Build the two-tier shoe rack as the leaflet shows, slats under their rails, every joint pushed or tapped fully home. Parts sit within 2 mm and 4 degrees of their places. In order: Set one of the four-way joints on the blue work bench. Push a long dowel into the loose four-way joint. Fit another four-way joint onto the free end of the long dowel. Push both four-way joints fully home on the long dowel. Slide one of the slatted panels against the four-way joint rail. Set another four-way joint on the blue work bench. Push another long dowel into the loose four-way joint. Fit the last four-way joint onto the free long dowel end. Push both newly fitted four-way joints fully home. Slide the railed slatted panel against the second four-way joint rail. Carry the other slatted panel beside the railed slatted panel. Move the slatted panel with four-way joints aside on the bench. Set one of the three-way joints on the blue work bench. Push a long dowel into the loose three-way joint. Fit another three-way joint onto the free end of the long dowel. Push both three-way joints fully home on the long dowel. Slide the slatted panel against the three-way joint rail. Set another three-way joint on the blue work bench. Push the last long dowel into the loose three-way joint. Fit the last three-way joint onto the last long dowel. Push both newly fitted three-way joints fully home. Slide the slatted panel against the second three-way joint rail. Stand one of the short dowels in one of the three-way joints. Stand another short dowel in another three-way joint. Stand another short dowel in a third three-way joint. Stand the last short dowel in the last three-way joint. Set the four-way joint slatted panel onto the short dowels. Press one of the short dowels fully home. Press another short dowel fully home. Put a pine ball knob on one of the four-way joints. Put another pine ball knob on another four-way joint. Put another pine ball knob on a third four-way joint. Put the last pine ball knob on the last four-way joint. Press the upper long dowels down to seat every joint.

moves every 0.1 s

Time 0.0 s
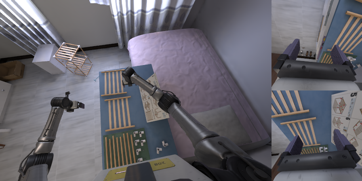C568 R488685339500600500599500515094e548634284 L377692291500600500599500515094e380635211

hold
B500499494
B500497480
B500495462
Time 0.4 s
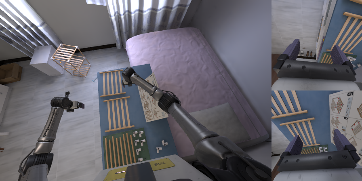C568 R488685339500600500599500515094e547634285 L376692291500600500599500515094e380635209

B500493448
B500492440
B501492441
B501494449
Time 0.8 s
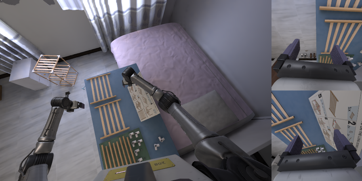C568 R488685339500600500599500515094e546634285 L377692292500600500599500515094e379635208

B501496464
B501498482
hold
hold
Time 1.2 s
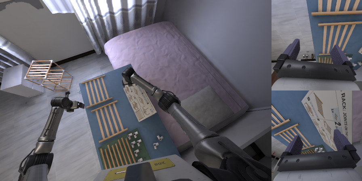C568 R488685339500600500599500515094e549634284 L377692291500600500599500515094e380635211

hold
hold
hold
hold
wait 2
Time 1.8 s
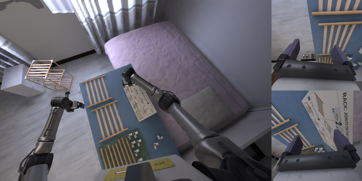C568 R488685339500600500599500515094e548634284 L377692291500600500599500515094e380635211

R500499500e501503501 L500499500e499502500
Re502506501 Le497505499
Re502509502 Le496507499
Re502511502 Le496509499
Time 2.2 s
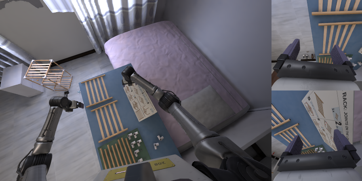C568 R488681339500600500599500515094e549633284 L377689291500600500599500515094e379633210

Re503513503 Le496511499
Re503514504 Le495512499
Re502515504 Le494513499
Re502516504 Le494514499
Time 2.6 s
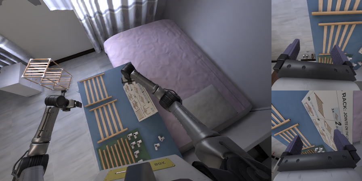C568 R488674339500600500599500515094e550631286 L377681291500600500599500515094e377631210

Re502517504 Le494515500
Re501517505 Le494515500
Re501516505 Le494515500
Re501516505 Le495515501
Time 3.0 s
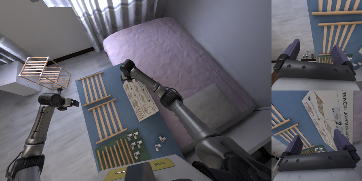C568 R488664339500600500599500515094e551629288 L377672291500600500599500515094e374628210

Re500516505 Le495515501
Re500515504 Le495514501
Re500513504 Le496512501
Re500510504 Le497511501
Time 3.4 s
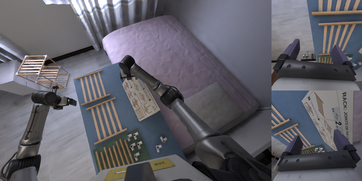C568 R488656339500600500599500515094e551627290 L377664291500600500599500515094e372626210

R500501500e500509503 L500501500e497509501
Re499508502 Le498507501
R500501500
Re500503501 Le499503501
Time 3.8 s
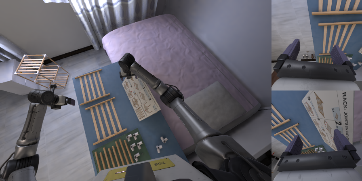C568 R488653339500600500599500515094e551627291 L377660291500600500599500515094e372625211

hold
L500501500
hold
hold
hold
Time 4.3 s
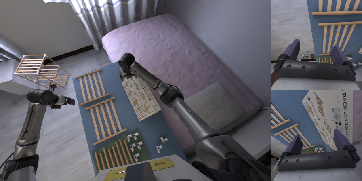C568 R488652339500600500599500515094e551626291 L377660292500600500599500515094e371625211

L521507490500499500460
L543512480500497500460
L556516474500497500460e505507481
L557516474500497500460e506507484
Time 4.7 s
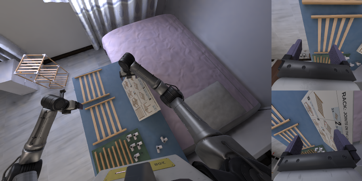C568 R488653339500600500599500515094e551627291 L394665283499600500598501519078e373628205

L556516473500496500468
L558516473500496499500
L560517473500496499500
L558516473500496500500
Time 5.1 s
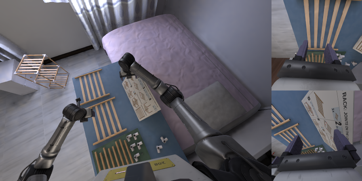C568 R488653339500600500599500515094e551627291 L419672271500600500597500525051e381636199

L558516473499497500500
L558516473499497499500
L558516473500497499500
L558516473500496500500
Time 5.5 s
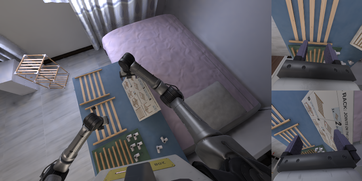C568 R488653339500600500599500515094e551627291 L444679258500600500596500529051e394646194

L558516473500496500500
L558516474500497500500
L558516474500497499500
L558516473500496499500
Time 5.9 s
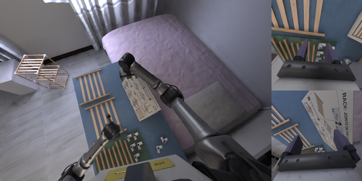C568 R488653339500600500599500515094e551627291 L468685246500600500594500535051e411654189

L558516473500496500500
L556517474500497500500e545508482
L551517476500497500500
L543517479500497500500
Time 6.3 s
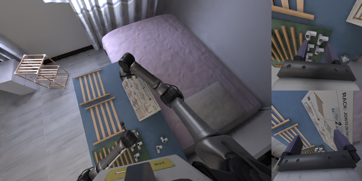C568 R488653339500600500599500515094e551627291 L491693235499600500592500539051e430658181

L528520487500498499500
L515522493
L505515497
hold
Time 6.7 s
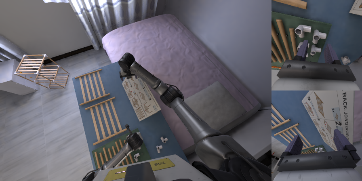C568 R488653339500600500599500515094e551627291 L497700232500600500591500541051e436658178

hold
hold
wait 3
L496515505500500500484
L492528510500501500500
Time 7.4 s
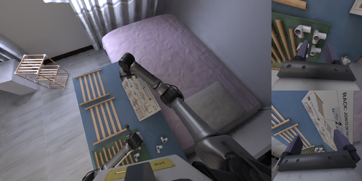C568 R488653339500600500599500515094e551627291 L497702233500600500591500541051e435658179

L493526508
L498516503
L501508499500500500460
L501503500500500500465
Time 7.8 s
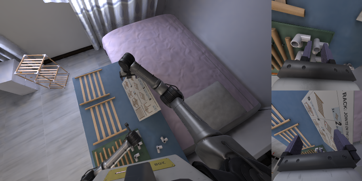C568 R488653339500600500599500515094e551627291 L495710235500600500592500540026e434658180

hold
hold
L500501500
hold
R503501497500500500460 L500498500
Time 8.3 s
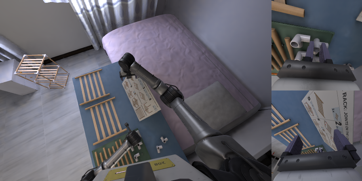C568 R488653339500600500599500515094e551627291 L495710235500600500592500540020e434658180

R516505482500499500460e528504500 L499486500e497501501
R531510465500498500460e555503501 L499473502500501500500e497501503
R541514454500497500500e568498500 L494466515500506501500e495502515
R543515450499497500500e568493497 L487468530500512501500e491504529
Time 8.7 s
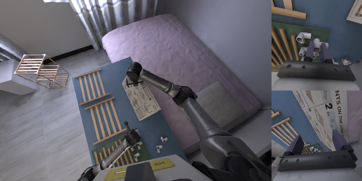C568 R501657323500600501598500518082e570627290 L493699239500600500594500534020e433659183

R540516448499497500460e559499488 L478480547500517500500e484504544
R536517445499498500460e549508478 L473492557500521500500
R529518440499497500460 L471498560500523500500
R522518438499497500466 L472499560500523500500
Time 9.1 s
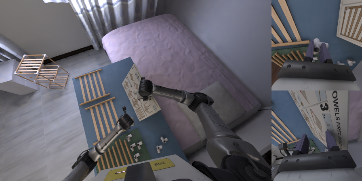C568 R514664299500600501597500522046e591630282 L483695263500600500600500503020e425659204

R513520436499497500500 L472499560500523500500
R505520435499497500500 L471499560500523500500
R499520435499497500500 L471499560500523500500
R496520436499497500500 L471499560500523500500
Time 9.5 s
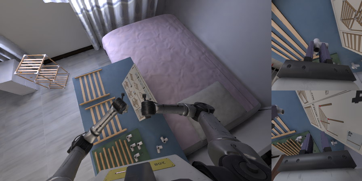C568 R515673271500600500596500526026e596638269 L471695289500600499595500469020e418654226

R496520436e495521473 L472499560500524500500
R496520435500498500500e493520472 L473500559501523500500
R495520436500497500500e491520470 L475501554501521500500
R495520436499497500500e490520467 L478503546500518500500
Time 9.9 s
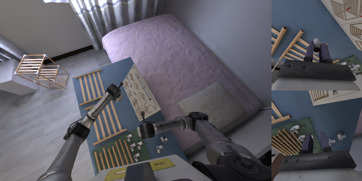C568 R513681244500600500595500530026e593647257 L460695314500600499580500440020e415645245

R492519436499497500500e487519466 L485510533500514500500
R489519437500497500500e482519465 L491515520501509500500
R482519438500497500500e475519465 L496511507501504500500
R474519441500497500500e467518465 L499504501
